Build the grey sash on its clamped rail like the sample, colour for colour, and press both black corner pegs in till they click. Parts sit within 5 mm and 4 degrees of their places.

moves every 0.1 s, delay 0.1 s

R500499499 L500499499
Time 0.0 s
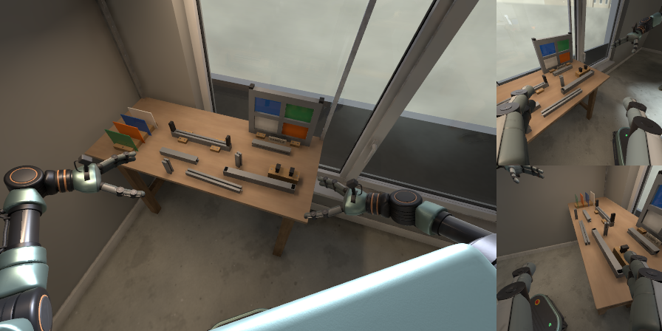C553 R556657338422548540549507587126t500425646i512574647m488574647e627586253 L416637349583540539541504409126t500575645i512426647m488426647e402611255 E484552

E510505
E532517
E556529
E566535
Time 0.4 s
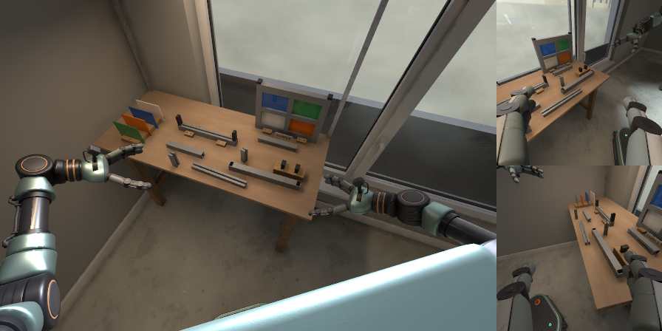C555 R566656333426548548557507582126t500425646i512574647m488574647e628585241 L427636358586540531533504406126t500575645i512426647m488426647e405611265 E489555

E554528
hold
hold
hold
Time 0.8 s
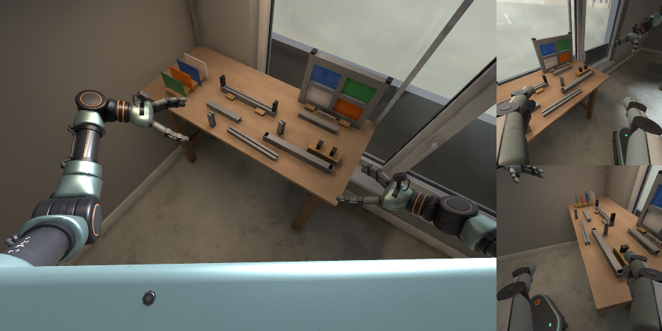C561 R583655321436548560571507570126t500425646i512574647m488574647e628583219 L452634370590540515515504401126t500575645i512426647m488426647e412609283 E500561

hold
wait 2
L496504492499498502500
L493509485498497504500t500496500i500504500m500504500
L490515478497495506500t500488500i500512500m500512500
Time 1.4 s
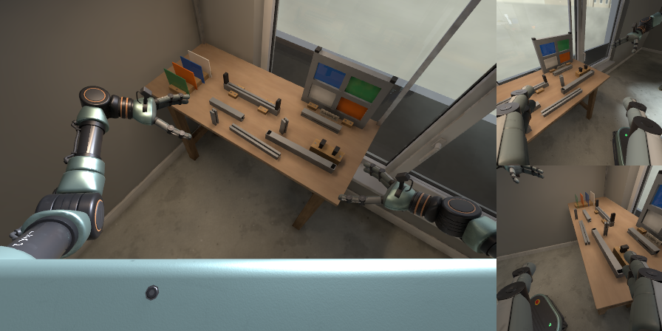C561 R583655321436548561571507570126t500425646i512574647m488574647e628583218 L451636369590542516516503401126t500575645i512426647m488426647e411611280 E500561

L489517474497494507500t500488500i500512500m500512500
L489518474497494507500t500490500i500511500m500511500
L491515479497495506500t500493500i500511500m500511500
L494513486497496505500t500494500i500511500m500511500
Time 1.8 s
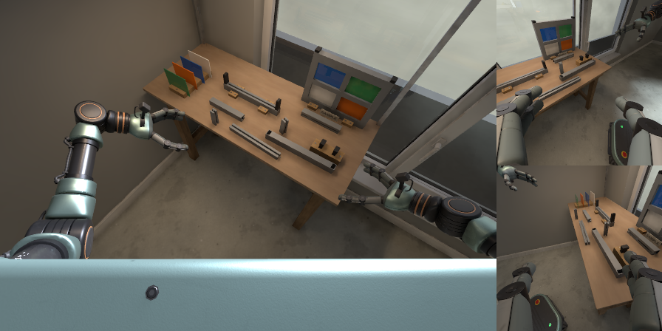C561 R583654321436548561571507570126t500425646i512574647m488574647e628583219 L447643360584551521523501403104t500562646i512440647m488440647e406615268 E500561

R500499499 L497509492498497504500t500495500i500511500m500511500
L499505496t500494500i500511500m500511500
Lt500493500i500511500m500511500
Lt500492500i500511500m500511500
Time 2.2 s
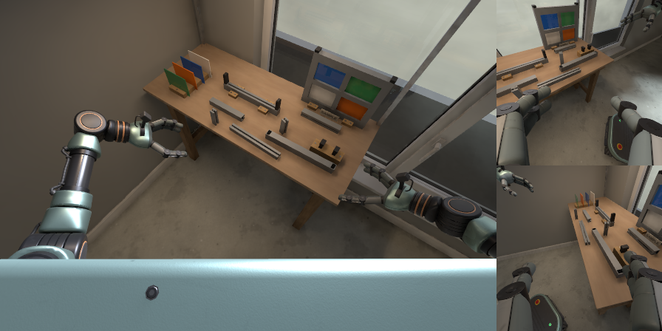C561 R583654321436548561571507570126t500425646i512574647m488574647e628583219 L446647357580555522527500404087t500556646i512452647m488452647e406616265 E500561

Lt500491500i500512500m500512500
Lt500491500i500512500m500512500
Lt500491500i500506500m500506500
L499498499t500492500i500505500m500505500
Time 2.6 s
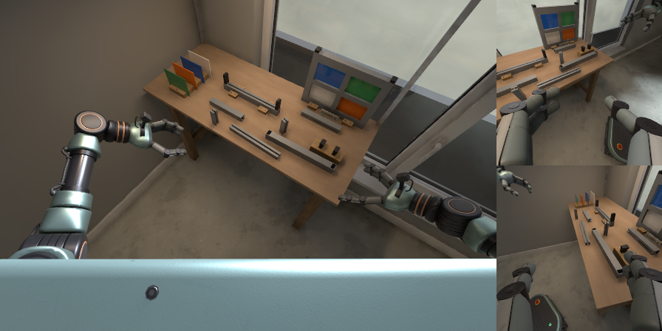C561 R583654321436548561571507570126t500425646i512574647m488574647e628583219 L446647357580555522527500404060t500544646i512467647m488467647e406616265 E500561

L499498498t500489500i500504500m500504500
Lt500496500i500502500m500502500
Lt500490498i500510498m500510498
Lt500496500i500501500m500501500
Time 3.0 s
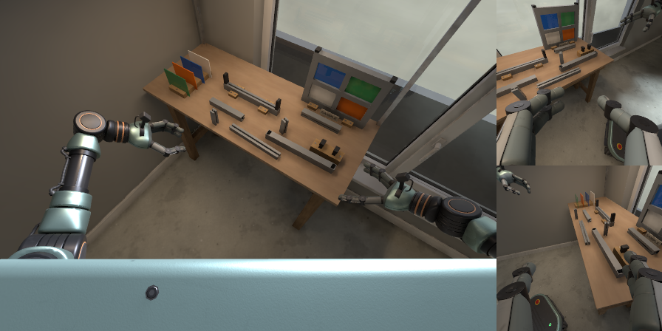C561 R583654321436548561571507570126t500425646i512574647m488574647e628583219 L446646357580555522527500404048t500535646i512470647m488470647e405616264 E500561

Lt500491498i500506499m500506499
Lt500499500i500497500m500497500 B501501498
Li500497500m500497500 B504503492
B509506482
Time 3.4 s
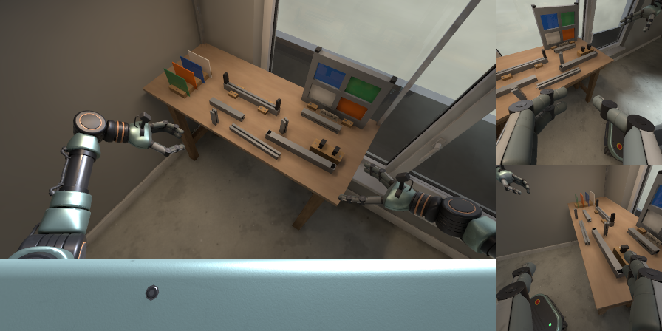C561 R583654321436548561571507570126t500425646i512574647m488574647e628583219 L446646357580555522527500404036t500528645i512475646m488475646e405616265 E500561

B514509471
B518513461
B522515453
B527518445
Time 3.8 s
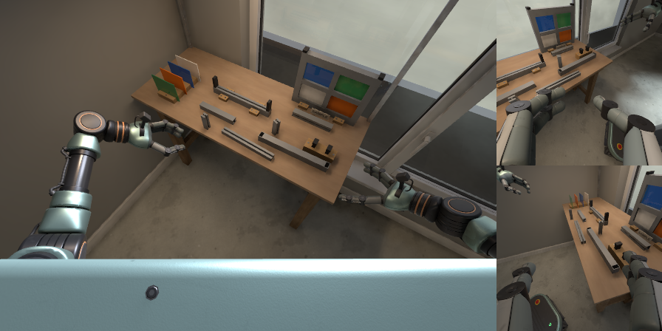C561 R583654321436548561571507570126t500425646i512574647m488574647e628583220 L445646357580555522527500404041t500530645i512472646m488472646e405616265 E500561

B531519438
B534522430
B536522426
B539524421
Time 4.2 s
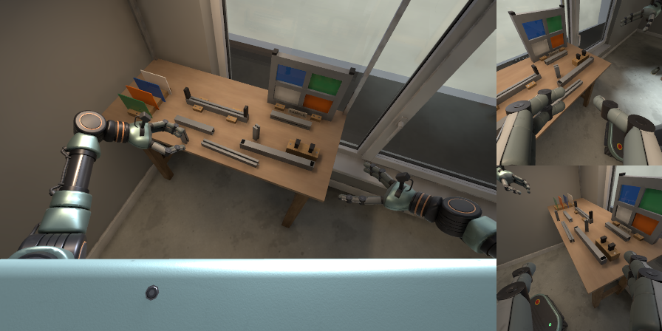C561 R583654321436548561571507570126t500425646i512574647m488574647e628583219 L446646357580555522527500404041t500530645i512472646m488472646e406616265 E500561

B541525417
B541526415
B541525415
B541525415
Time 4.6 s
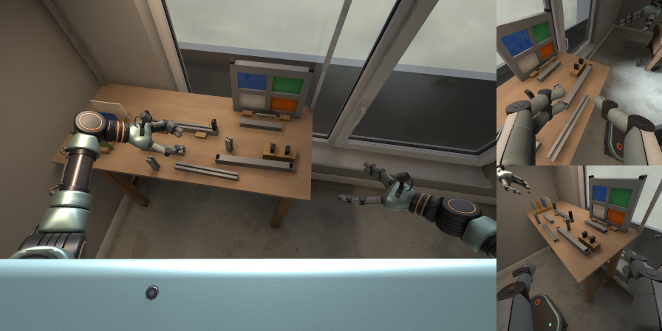C561 R583654321436548561571507570126t500425646i512574647m488574647e628583219 L446646357580555522527500404041t500530645i512472646m488472646e406616265 E500561

B542526414
B539525420
B538524422
B535522428
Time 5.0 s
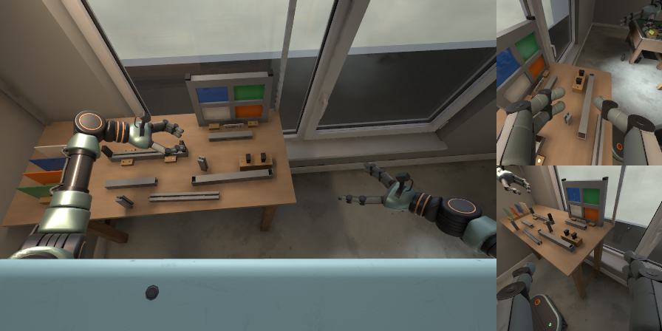C561 R583654321436548561571507570126t500425646i512574647m488574647e627583217 L446646357580555522527500404041t500530645i512472646m488472646e406616269 E500561

B533520433
B529518441
B525516448
B520514457
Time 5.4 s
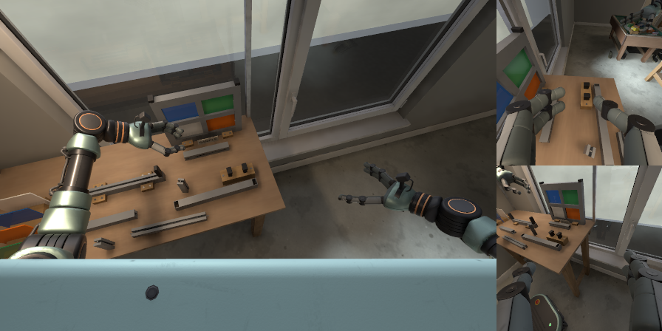C561 R583654321436548561571507570126t500425646i512574647m488574647e628583217 L446647357580555522527500404041t500530645i512472646m488472646e406616267 E500561

B516511466
B511508475
B506504486
hold
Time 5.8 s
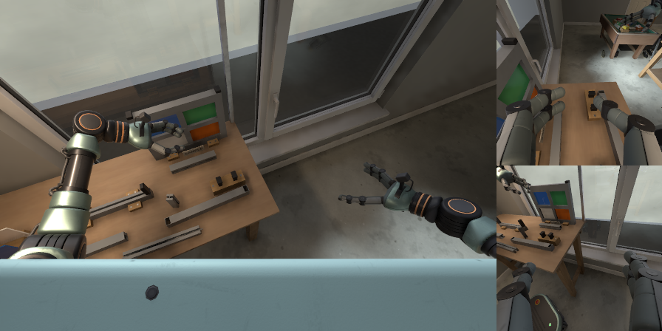C561 R583654320436548561571507570126t500425646i512574647m488574647e629583218 L446646356580555522527500404041t500530645i512472646m488472646e406616264 E500561

hold
hold
hold
hold
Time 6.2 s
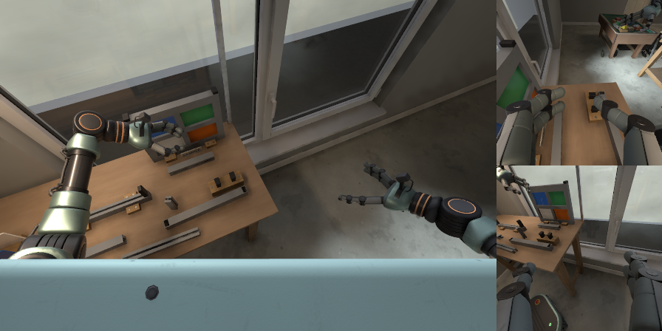C561 R583654321436548561571507570126t500425646i512574647m488574647e628583219 L446646357580555522527500404041t500530645i512472646m488472646e405616264 E500561

hold
hold
hold
hold
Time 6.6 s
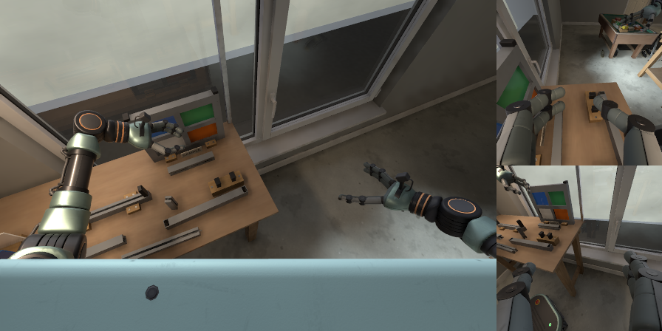C561 R583654321436548561571507570126t500425646i512574647m488574647e628583219 L446646357580555522527500404041t500530645i512472646m488472646e405616264 E500561

hold
hold
R500501499 L499502499
R500507499e500508500 L499507499e500508501
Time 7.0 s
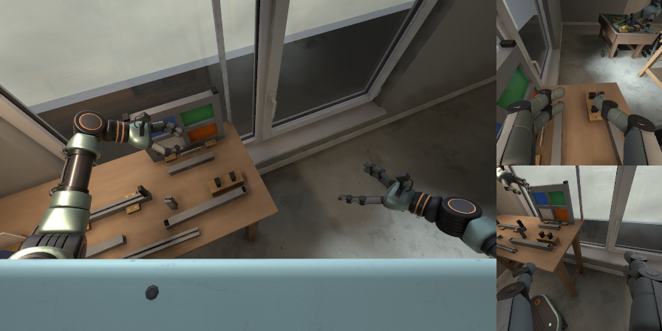C561 R583654321436548561571507570126t500425646i512574647m488574647e628583219 L446646357580555522527500404041t500530645i512472646m488472646e405616264 E500561

R499513499e501515501 L500513499e500515501
R499520499e500521500 L500519499e500521501
R500524499e496528499 L500524499e501522501
R500526499e495530498 L500526499e502523501
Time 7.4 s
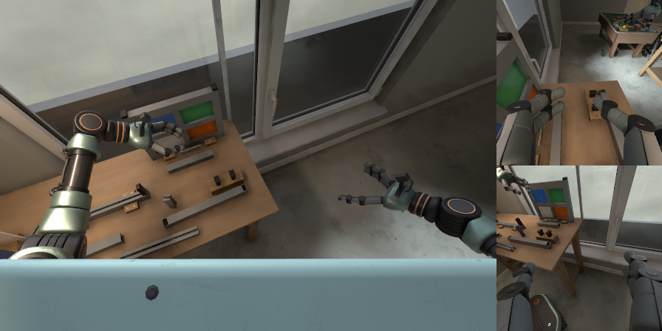C561 R583655321436548561571507570126t500425646i512574647m488574647e627586218 L446647357580555522527500404041t500530645i512472646m488472646e406617264 E500561

R500525499e496528499 L500525499e502522501
R499521499e500523500 L499522499e500522501
R499520499e500522500 L499521499e500521501
R500519499e501520501 L499519499e500521501
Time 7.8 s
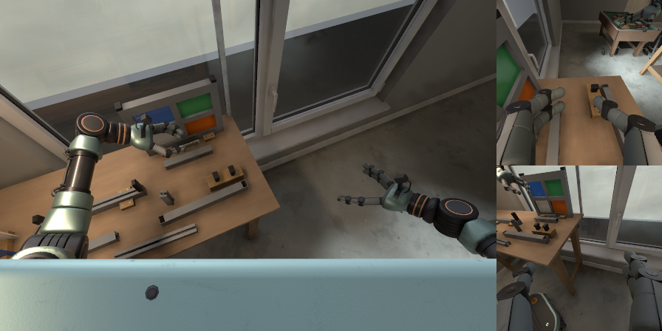C561 R583656321436548561571507570126t500425646i512574647m488574647e626586218 L446648357580555522527500404041t500530645i512472646m488472646e406616265 E500561

R500520499e500521500 L500520499e500521501
R500520499e500521500 L500520499e500521501
R499520499e500522500 L500521499e500522500
R499520499e500522500 L500520499e500522500
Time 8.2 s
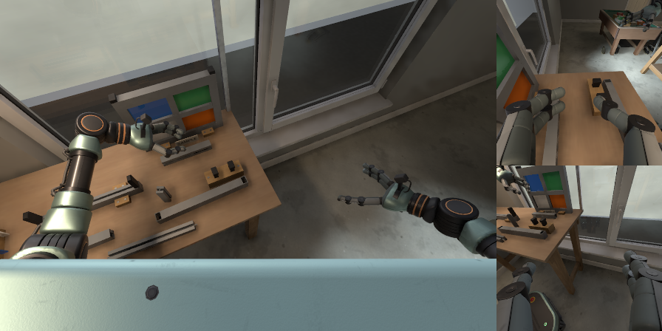C561 R583656321436548561571507570126t500425646i512574647m488574647e626586218 L446648357580555522527500404041t500530645i512472646m488472646e406616265 E500561

R499521498e500522500 L499521499e500522500
R500520499e500521500 L499520499e500521501
R500519499e501520501 L499519499e500521501
R500518499e503518502 L500518499e499522500
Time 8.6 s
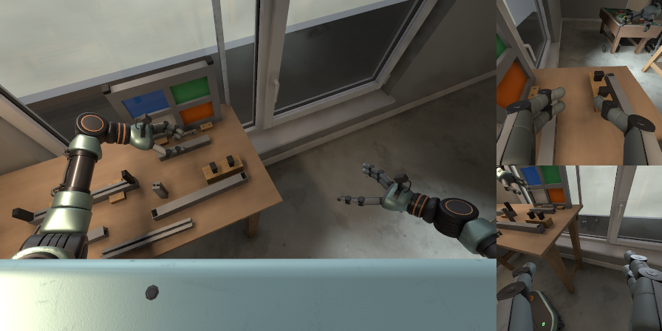C561 R583656321436548561571507570126t500425646i512574647m488574647e626586218 L446648357580555522527500404041t500530645i512472646m488472646e406616265 E500561

R500514499e506511503 L500514499e498520500
R500507499e505505502 L500507499e499512500
hold
hold
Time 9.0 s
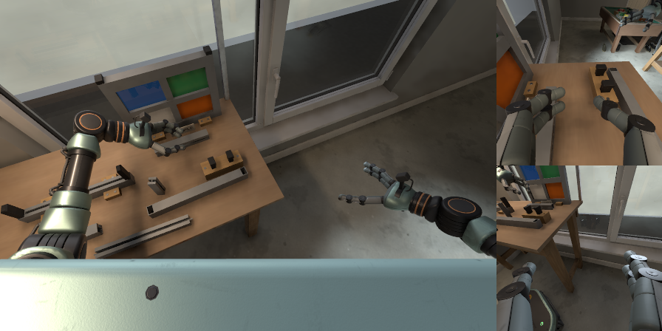C561 R583654321436548561571507570126t500425646i512574647m488574647e628583219 L446646357580555522527500404041t500530645i512472646m488472646e405616264 E500561

hold
hold
L495503505499498502500
L489507513499496504500
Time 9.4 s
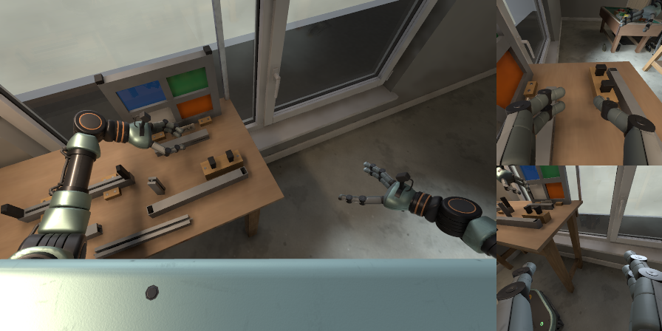C561 R583654321436548561571507570126t500425646i512574647m488574647e628583219 L446646357580555522527500404041t500530645i512472646m488472646e405615265 E500561

L484511520498495506500
L481515522498494507500
L482515522498494507500
L485514519498494507500
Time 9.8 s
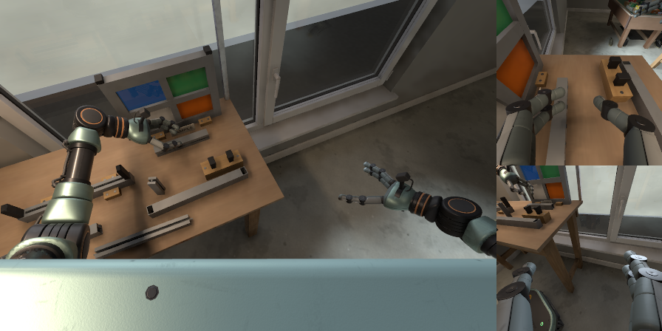C561 R583654321436548561571507570126t500425646i512574647m488574647e628583219 L439652366573562527534500406041t500530645i512471646m488471646e407613272 E500561

L491511514498495505500
L495509509499496504500
L498505503
hold
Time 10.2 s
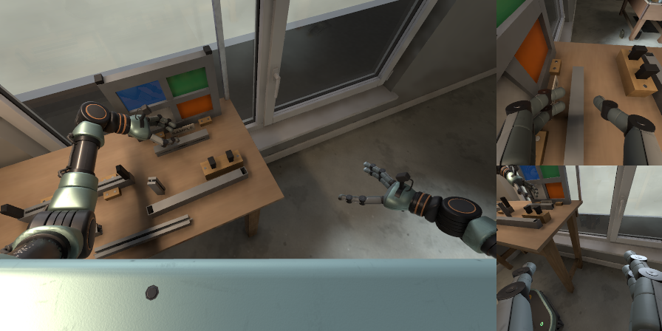C561 R583654321436548561571507570126t500425646i512574647m488574647e628583219 L436657371568568529540500408041t500530645i512471646m488471646e409612276 E500561

hold
L500499499
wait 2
L505508503
L511518507
L516525509t500496500i500503500m500503500
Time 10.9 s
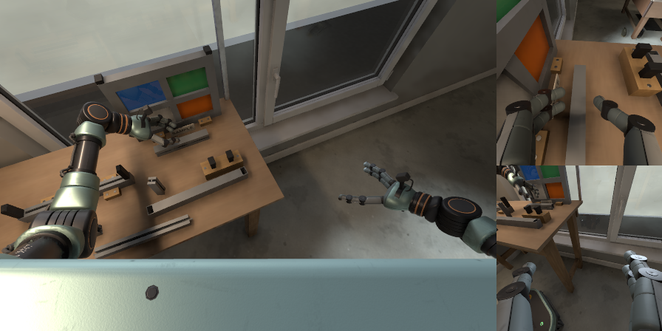C561 R583654321436548561571507570126t500425646i512574647m488574647e628583219 L437659372567568530540500408041t500530645i512471646m488471646e412612278 E500561

L516526507499500501500t500499500i500501500m500501500
L512521505t500495499i500504499m500504499
L508516503t500501500i500499500m500499500
L503508501i500499500m500499500
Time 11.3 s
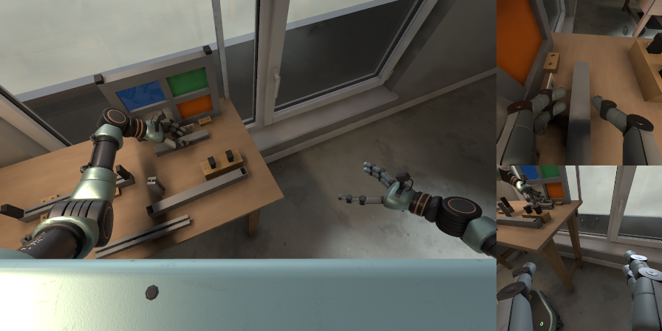C561 R583654321436548561571507570126t500425646i512574647m488574647e628583219 L442668375567568529540500408037t500527645i512473646m488473646e417612281 E500561

Lt500502501m500496501
hold
L499501500m500495501
hold
Lm500494502
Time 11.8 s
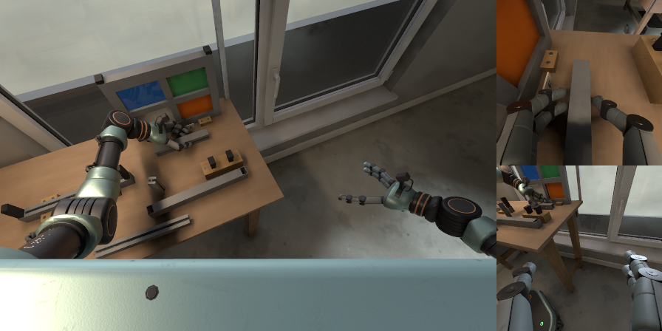C561 R583654321436548561571507570126t500425646i512574647m488574647e628583219 L443670376566569529540500408037t500529646i512473646m488475646e418612282 E500561

Lt500496500i500503501m500501501
Lt500495500i500504501m500504501
Lt500495500m500506500
Lt500495500i500506500m500506500
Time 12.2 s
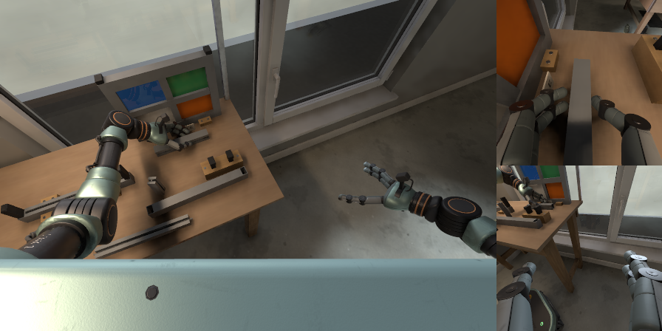C561 R583654321436548561571507570126t500425646i512574647m488574647e628583219 L443670376566569529540500408032t500525646i512475647m488477647e418612282 E500561

Lt500501500i500506500m500506500
Lt500501500i500506500m500501500
Li500506500m500501499
Li500506500
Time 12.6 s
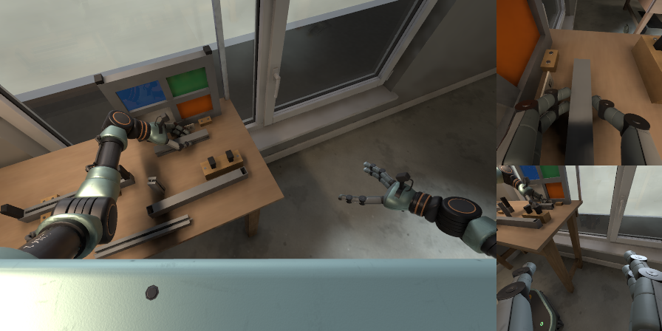C561 R583654321436548561571507570126t500425646i512574647m488574647e628583219 L443670375567569529540500408028t500526646i512480647m488480648e418612282 E500561

Lt500485495i500510496m500513496
Lt500472488i500519491m500523491
Lt500462480i500527486m500529487
hold
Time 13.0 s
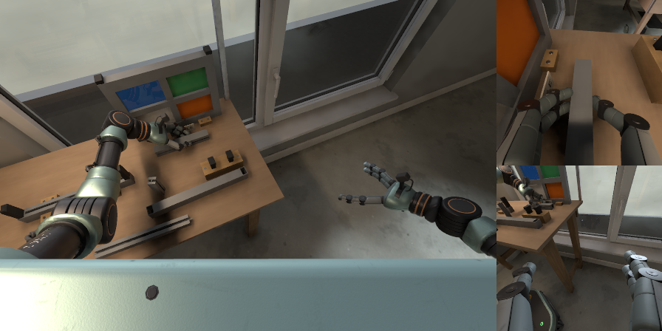C561 R583654321436548561571507570126t500425646i512574647m488574647e628583219 L443670375567569529540500408024t500524645i512483647m488483646e418612282 E500561

Lt500464481m500528487
hold
Lt500465482
L500497499
L498491497501501502500
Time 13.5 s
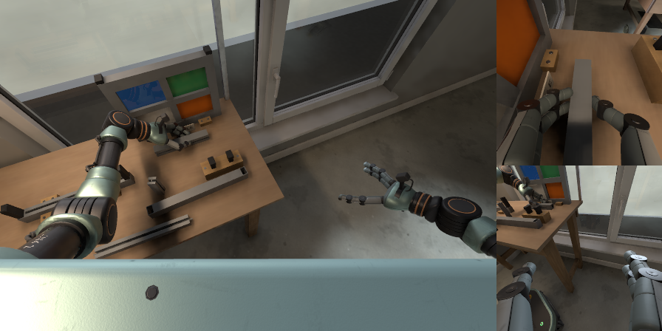C561 R583654321436548561571507570126t500425646i512574647m488574647e628583219 L443670375567569529540500408023t500523645i512483646m488483646e418612282 E500561

L496483494502504505500
L490475487504507509500
L484471481506510512500
L481472478506511514500
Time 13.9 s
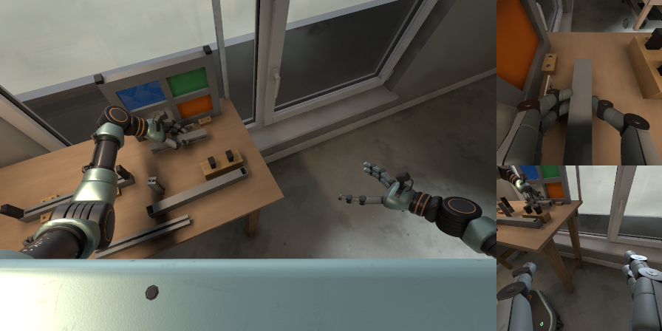C561 R583654321436548561571507570126t500425646i512574647m488574647e628583219 L442665373563572528535505406023t500523645i512483646m488483646e416613278 E500561

L482475479506511515500
L483479482506512515500
L483481485506512515500
L485483488506512515500
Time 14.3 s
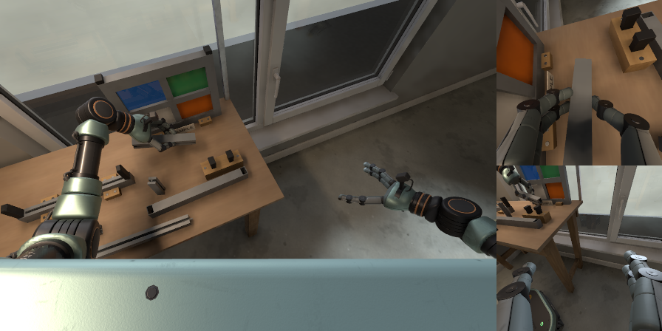C561 R583654321436548561571507570126t500425646i512574647m488574647e628583219 L434655365551582526517520403023t500523645i512483646m488483646e410615271 E500561

L487484489506511515500
L488483490506512515500
L488482491506512515500
L488481490506512515500
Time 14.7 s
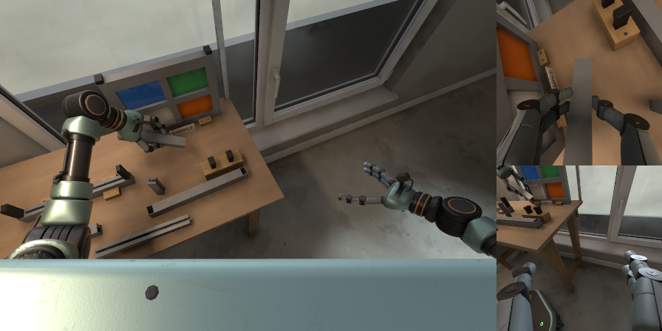C561 R583654321436548561571507570126t500425646i512574647m488574647e628583219 L428648361537589526496530405023t500523645i512483646m488483646e407615268 E500561

L489481489506511514500
L490483489505510513500
L491487490504508511500
L493493492503506508500
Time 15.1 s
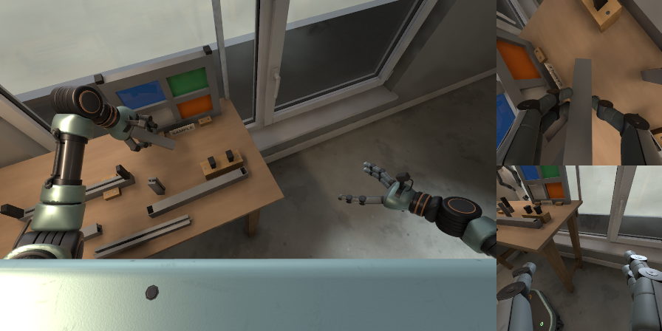C561 R583654321436548561571507570126t500425646i512574647m488574647e628583219 L423641357522593530472535411023t500523645i512483646m488483646e403615265 E500561

L495498493503504506500
hold
L499500498500501501500
hold
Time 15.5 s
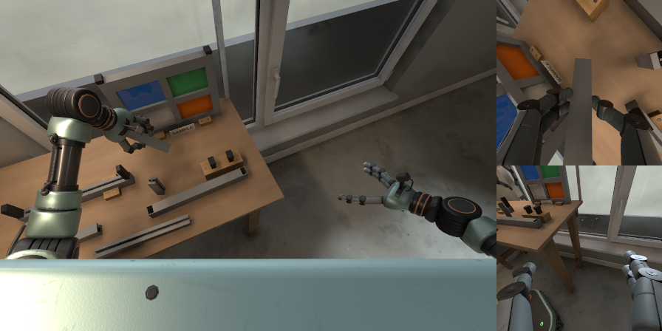C561 R583654321436548561571507570126t500425646i512574647m488574647e628583219 L421640355517593532466536413023t500523645i512483646m488483646e403615263 E500561

hold
R500498499
R500495499e500497500 L500495498e500497500
R499490498e499492500 L500490498e500491500
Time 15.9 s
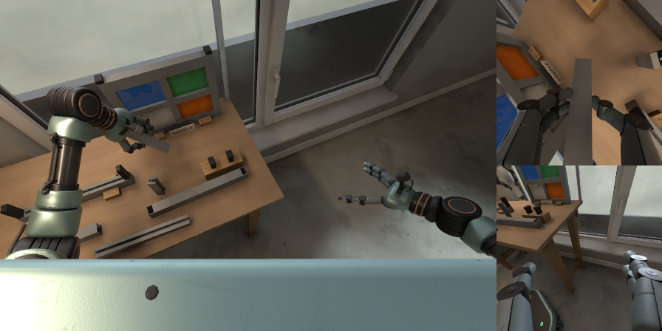C561 R583654321436548561571507570126t500425646i512574647m488574647e628583219 L421640355517593531465535413023t500523645i512483646m488483646e403615263 E500561

R499484498e499486499 L499483499i500527487m500529486e500484500
R500478498e501479500 L499478499e500480500
R500473499e504471503 L499473499e499477502
R500472499e504471503 L500473499e499477502
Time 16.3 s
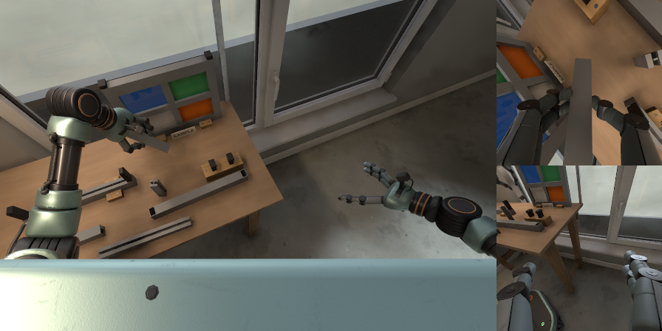C561 R583654321436548561571507570126t500425646i512574647m488574647e628583219 L421640355517593531465535413023t500523645i512483646m488483646e403615263 E500561

R500474499e503474502 L500474499e500478501
R500476499e501477500 L500476499e500478500
R500477498e500478500 L499477499e500478500
R500477498e500478500 L499477499e500478500
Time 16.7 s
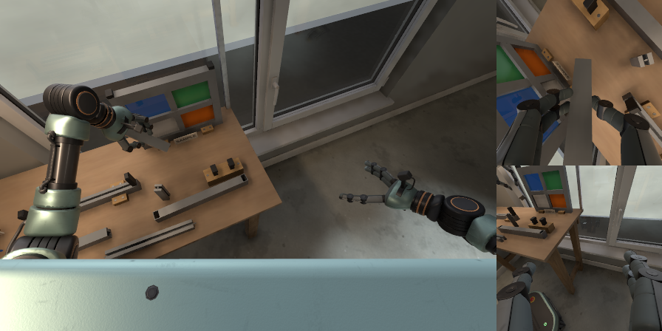C561 R583653321436548561571507570126t500425646i512574647m488574647e630579220 L421638355517593531465535413023t500523645i512483646m488483646e402613263 E500561

R500478498e499481499 L500478499e501479500
R500478499e498481499 L500478499e501479500
R500476499e500478500 L500476499e500478500
R500477499e500478500 L499477498e500478500
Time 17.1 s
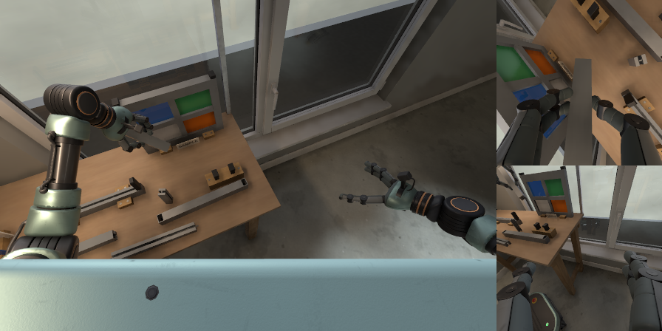C561 R583653321436548561571507570126t500425646i512574647m488574647e630579220 L421639355517593531465535413023t500523645i512483646m488483646e402613264 E500561

R499477499e500478500 L499476499e500478500
R499477499e500479500 L500477499e501479500
R500477498e500479500 L500477499e501479500
R500478498e499480499 L500478499e501478500
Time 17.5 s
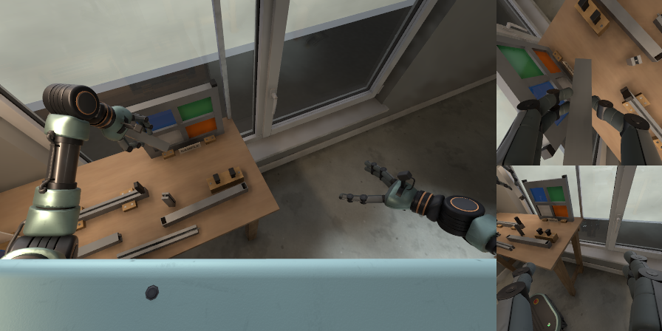C561 R583653321436548561571507570126t500425646i512574647m488574647e630580220 L421638355517593531465535413023t500523645i512483646m488483646e402614264 E500561

R500480498e496485498 L499481498e501479499
R500485499e493492496 L499486498e502482498
R500492499e495497497 L499492499e502490498
L500497499
